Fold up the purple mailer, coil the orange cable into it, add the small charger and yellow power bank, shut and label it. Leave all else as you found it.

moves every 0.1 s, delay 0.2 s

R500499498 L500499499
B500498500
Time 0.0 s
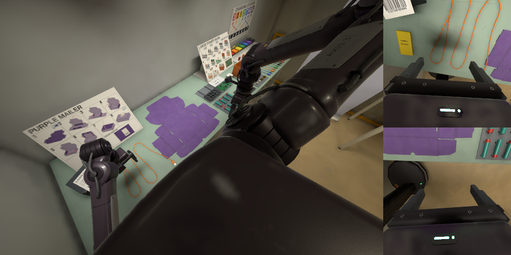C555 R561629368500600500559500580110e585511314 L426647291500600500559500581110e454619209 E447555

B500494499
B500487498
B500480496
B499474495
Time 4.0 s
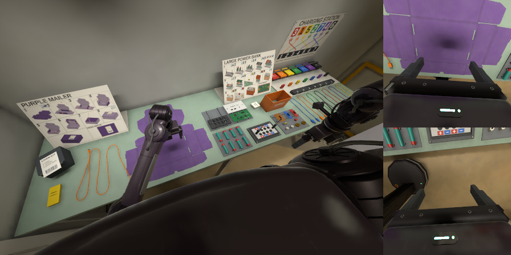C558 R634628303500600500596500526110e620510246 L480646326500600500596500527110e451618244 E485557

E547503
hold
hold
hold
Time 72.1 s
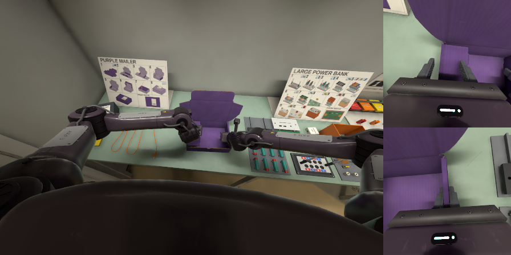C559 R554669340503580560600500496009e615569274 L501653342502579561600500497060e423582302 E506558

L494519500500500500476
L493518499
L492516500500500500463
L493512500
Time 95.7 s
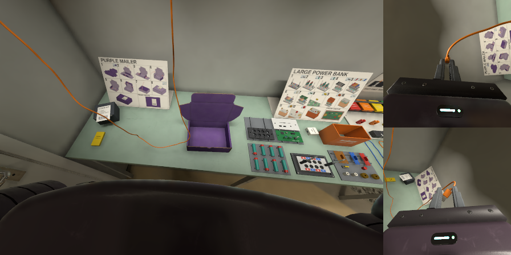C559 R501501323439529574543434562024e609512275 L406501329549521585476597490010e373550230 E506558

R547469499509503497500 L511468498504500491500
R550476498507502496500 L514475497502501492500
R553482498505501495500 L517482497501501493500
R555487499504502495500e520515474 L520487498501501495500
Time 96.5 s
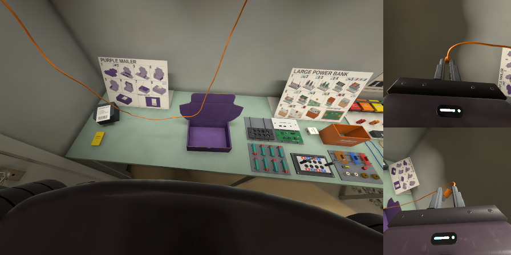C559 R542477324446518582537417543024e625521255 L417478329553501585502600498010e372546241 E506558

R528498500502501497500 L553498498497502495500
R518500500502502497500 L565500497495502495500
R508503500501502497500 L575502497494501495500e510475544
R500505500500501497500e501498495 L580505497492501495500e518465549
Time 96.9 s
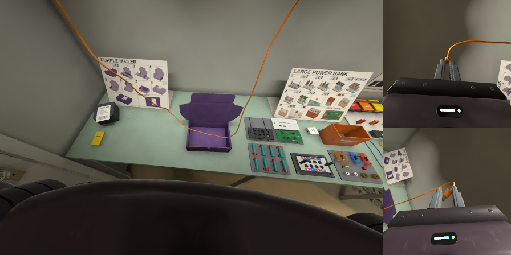C559 R559476324448518584532414539024e629526249 L434476328555500583509599494010e372543247 E506558

R494509499499500496500e500496494 L579508496491501493500e524462549
R490512498499500495500 L574512496489501491500e529464546
R486517499500500493500 L564517496486501487500e529470536
R482522499500499490500 L554522497482501484500e525475525
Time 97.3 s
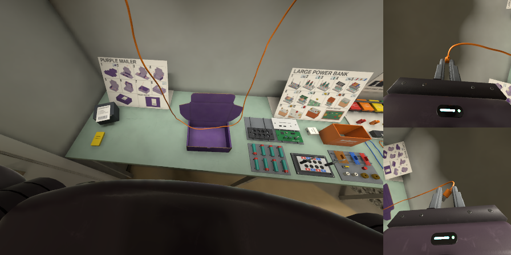C559 R560478325451521584528412538024e629525246 L468478328557505582517597482010e379529268 E506558

R478525499500498488500 L545526498479500482500e520478515
R478525499500498488500 L536526498479499482500e518483513
R486516499500498492500e498496502 L520516498487499488500e511492509
R494505499e499497499 L506505498495500496500e504499504
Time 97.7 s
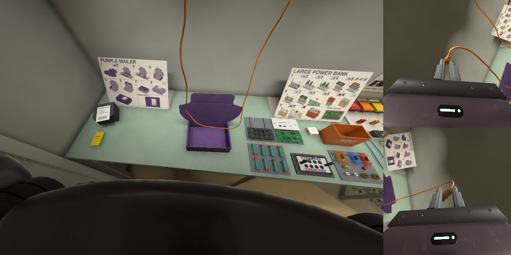C559 R552488325453528584515409538024e628524247 L493488327559513580538583459010e390517279 E506558

hold
hold
hold
hold
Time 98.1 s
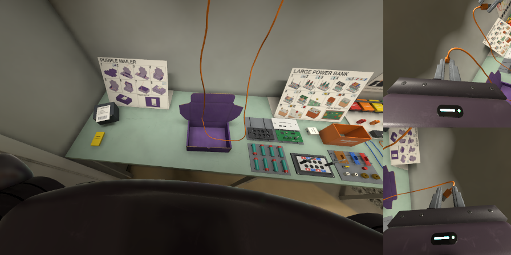C559 R549492325454531583508408539024e628523247 L499492327560516578546573449010e393514282 E506558

L498499499
R498499499
R498499498 L498499499
hold
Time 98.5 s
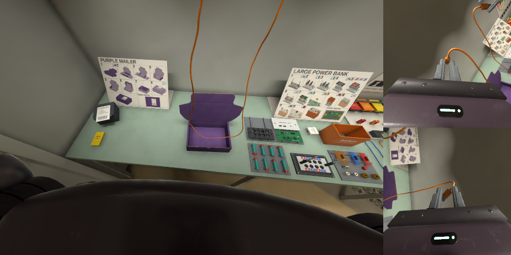C559 R549492325453531583508408539024e628523248 L499492327560516578546573450010e393514282 E506558

hold
hold
hold
hold
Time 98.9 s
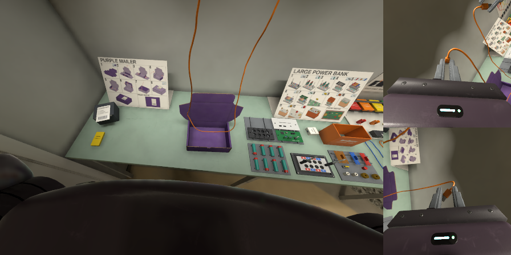C559 R549492325453531583508408539024e628523248 L498492327560516578546573450010e393515282 E506558

hold
hold
hold
hold
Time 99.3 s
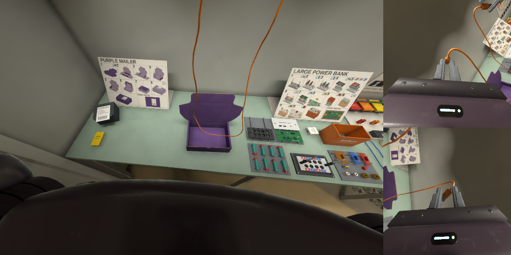C559 R549492325453531583508408539024e628523248 L498492327560516578546573450010e393515281 E506558

hold
hold
hold
hold
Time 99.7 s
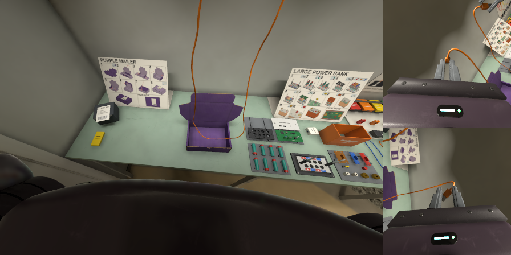C559 R549492325453531583508408539024e628523248 L498492327560516578546573450010e393515282 E506558

hold
hold
hold
hold
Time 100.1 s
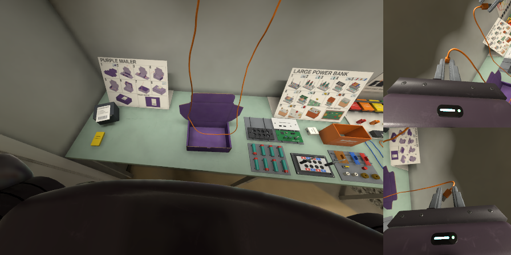C559 R549492325453531583508408539024e628523248 L498492327560516578546573450010e393515282 E506558

hold
hold
hold
hold
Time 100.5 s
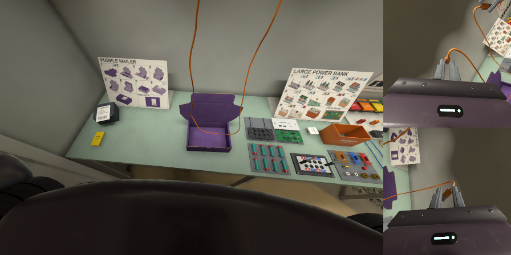C559 R549492325453531583508408539024e628523248 L498492327560516578546573450010e393515282 E506558

hold
hold
hold
hold
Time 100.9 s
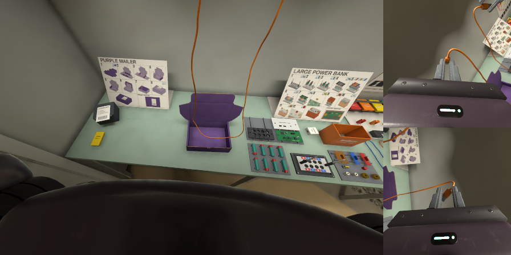C559 R549492325453531583508408539024e628523248 L498492327560516578546573450010e393515282 E506558

hold
hold
hold
hold
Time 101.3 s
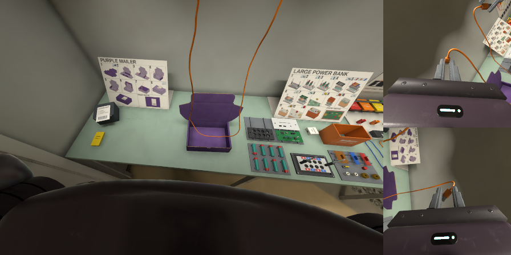C559 R549492325453531583508408539024e628523248 L498492327560516578546573450010e393515282 E506558

hold
hold
hold
hold
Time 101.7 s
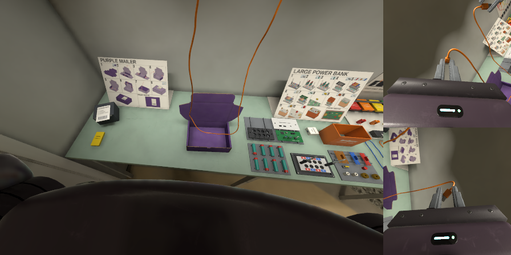C559 R549492325453531583508408539024e628523248 L498492327560516578546573450010e393515282 E506558

hold
hold
hold
hold
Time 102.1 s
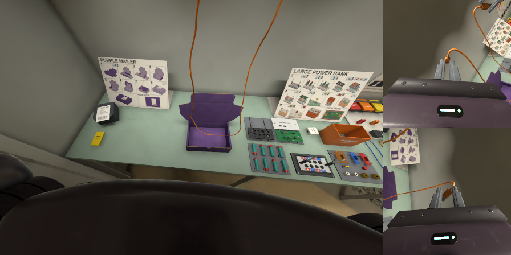C559 R549492325453531583508408539024e628523248 L498492327560516578546573450010e393515282 E506558

R489499501500501499500e495490505 L497499499497499502500e502493497
R478499503499502497500e490480509 L495499500494497504500e504486493
R473498503499502497500e487476509 L493498501493497504500e505484493
R473498502499503497500e486476508 L492499501493497505500e506485494
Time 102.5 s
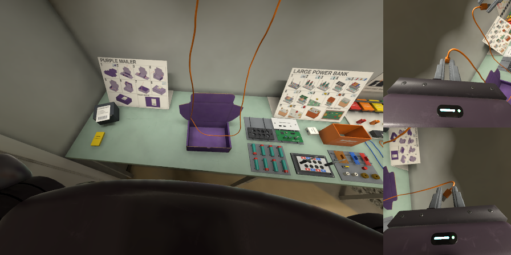C559 R546492326455532583507408539024e627522248 L498492328559520578545573448010e393514281 E506558

R474499503499503496500e484473507 L493498500493496506500e507483493
R478502504499502494500e484474503 L496501500494497507500e508482491
R491515506503496483500e493486495 L505516504498501512500e504487490
R504531509506488471500e503502494 L514532509503506518500e504493496
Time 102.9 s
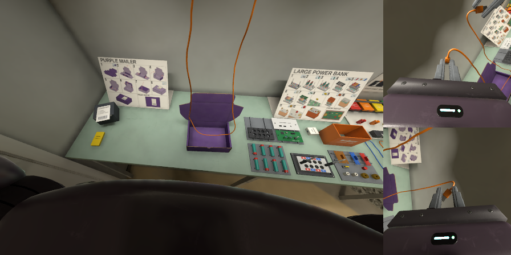C559 R535492328460536584503409541024e621510252 L495492328553533578542570442010e396506277 E506558

R508539511507484466500e505508500 L520538511505509520500e508496506
R506540513506483466500e502506505 L523539512504510521500e513495512
R500538514505482466500e498501509 L523539510504510521500
R492537513505481466500e494497512 L518535507504509520500
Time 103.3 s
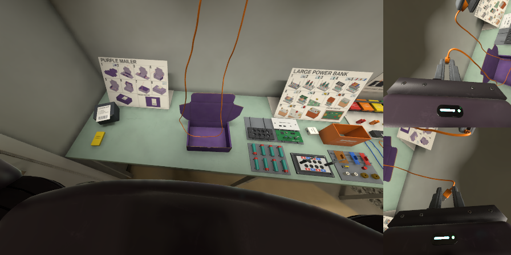C559 R535505333463546581458414529024e620508251 L501505333549544575516580442010e398502276 E506558

R484537513506480466500 L497521503502505513500
R477537513505479467500 L474506499500500504500e484505487
R471537514505478468500 L463499498e474510481
R467537515505477469500 L461498499500499500500e475515485
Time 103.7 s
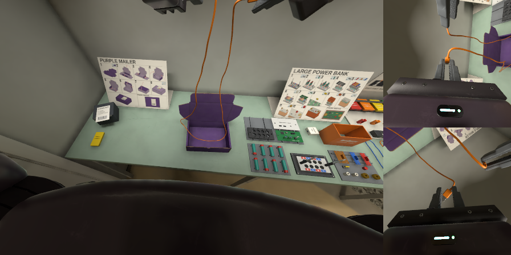C559 R531522339467558574416446505024e616507255 L504518336545553572491583445010e403500280 E506558

R469537516504476470500 L464500500
R473538515503475470500 L467500501
R478537512503474471500 L468500501
R482537508502473473500e473494518 L470499500
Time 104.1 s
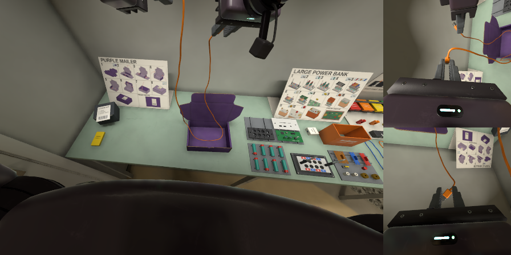C559 R519539347471568567405490470024e607502267 L489518336544553573492583445010e393506273 E506558

R488537504502472474500 L481499498
R494536501503472474500 L494498497500499500500
R502537499504471475500
R509537496505471477500 L504499499
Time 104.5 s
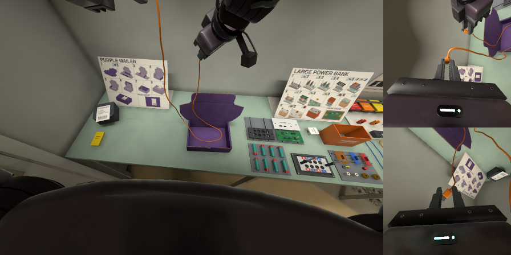C559 R511556350476577559430528435024e595499275 L478517337544553573492583445010e386514268 E506558

R516538492506470478500
R520537489506471479500
R523537486505477484500
R526537484503485489500
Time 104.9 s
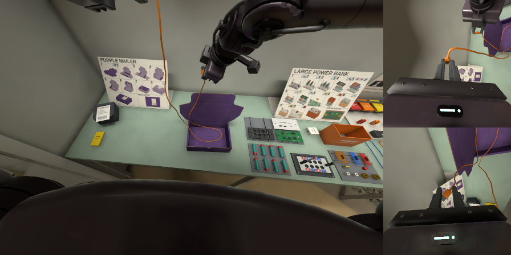C559 R515573348479581555478551417024e594500277 L479517337544553573492583444010e386513268 E506558

R527537482501492493500
R526537482499497496500
R522538484498499498500
R519538485499499498500
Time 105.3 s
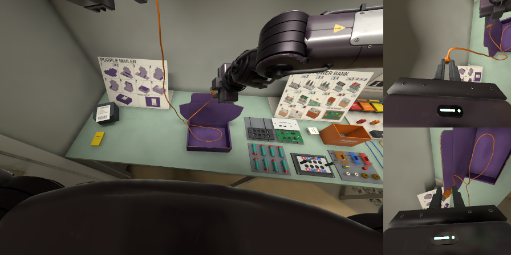C559 R526589342481582554503555417024e602506276 L478517337544553573492583445010e386514268 E506558

R516538487499499498500
R513537490499498498500
R511537495499498498500e509525507
R511538499e509530508
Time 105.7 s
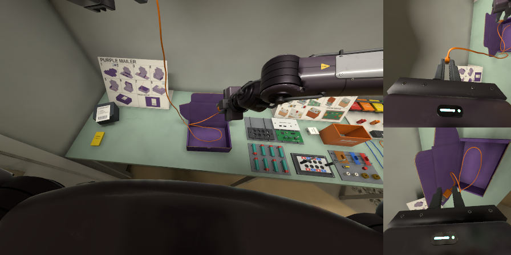C559 R533606337482584552507553416024e608514276 L478517337544553573492583444010e385514268 E506558

R510538505499498500500e512536505
R507537509498497502500e511536503
R503537510497496504500e508534502
R496537509496496505500e502530505
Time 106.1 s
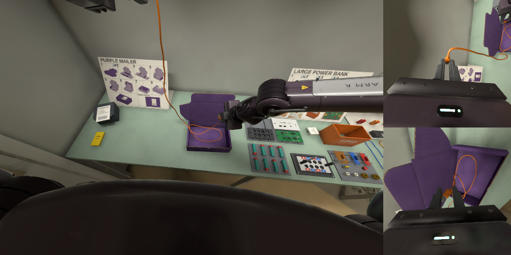C559 R538624338481585549510552415024e612527279 L478518337544553573492583444010e385514268 E506558

R486537505495496505500
R476537501495496505500
R467537496494496504500
R462537491493496503500
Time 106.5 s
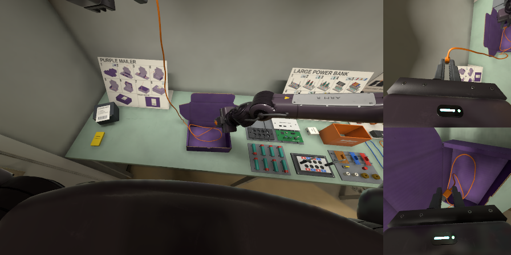C559 R534640341473587542512546412024e612540282 L478517337544553573492583445010e385514268 E506558

R463536490494497501500
R468535490495497500500
R478526493497498499500
R488517495499499499500
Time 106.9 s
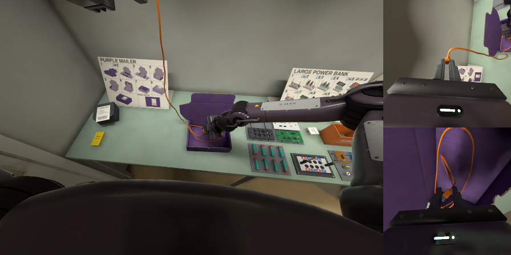C559 R519657338468589532515538409024e600550292 L478517337544553573492583444010e386514268 E506558

R494512497500499499500
R496510497500499499510
R498506498
hold
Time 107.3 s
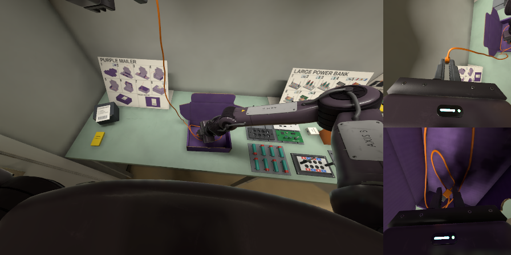C559 R513665336469590529518536408024e593556296 L478517337544553573492583445010e386514268 E506558

hold
hold
R500499499
hold
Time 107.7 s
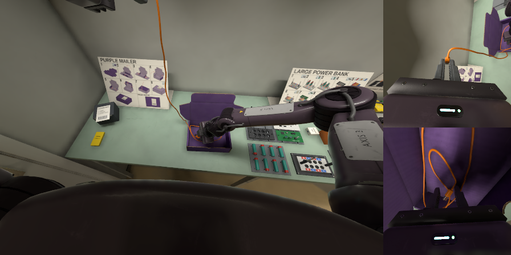C559 R513666336469591529518536408034e591558296 L478517337544553573492583444010e386514268 E506558

hold
hold
hold
R501499499
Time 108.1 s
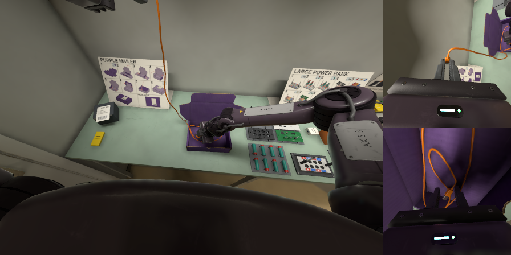C559 R512666336469591529518536408034e591558296 L478517337544553573492583445010e386514268 E506558

R502499499 L503499498
hold
hold
hold
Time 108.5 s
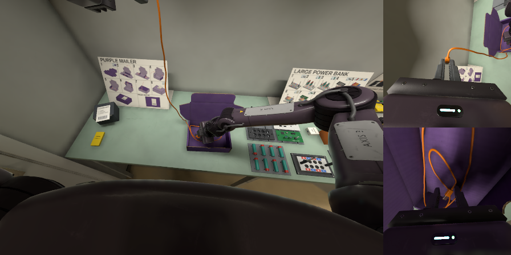C559 R513666336469591529518536408034e591558296 L479517337544553573492583445010e386513268 E506558

hold
R507476492503502500500
R515454484506504500500
R525449481506505499500
R534458481505506497500
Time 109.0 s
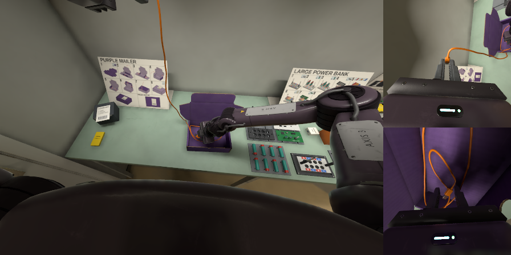C559 R514663335470590531517537409034e594555295 L479517337544553573492583444010e386513268 E506558

R546472484503507494500e529478476
R557486486500508492500e527482476 L504500499499500501500
R562493488499509490500e529494470 L518504500499500504500
R563494488499509490500e529500468 L534508500498500506500
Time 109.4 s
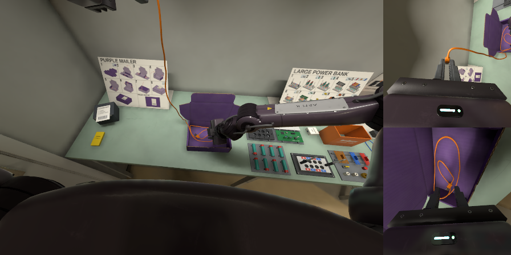C559 R528645328477588540511544411034e608544286 L479517337544553573492583445010e386513268 E506558

R564496487498510490500e525499467 L543509499498499508500e536466517
R562497488498513492500e523505465 L544509498499499508500e541463510
R554498489496523500500e520508466 L542507498499500508500e543466508
R545500490495534508500e516506470 L540508498498500508500e546472511
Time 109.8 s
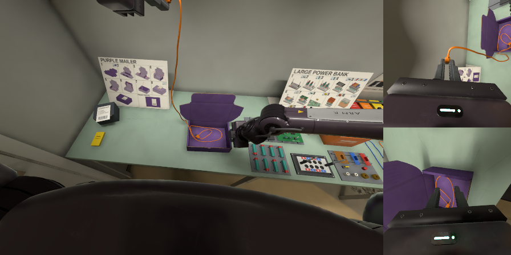C559 R555642323495591541505541409034e621542272 L491521337539558571485580442010e396503274 E506558

R539502492495539512500e512504474 L539509499498500507500e549477512
R538503494495540513500e510503475 L539511500498501508500e549482511
R538504494494540513500 L536521502499506512500e544489512
R538503493494539513500 L534532503500512515500e539496514
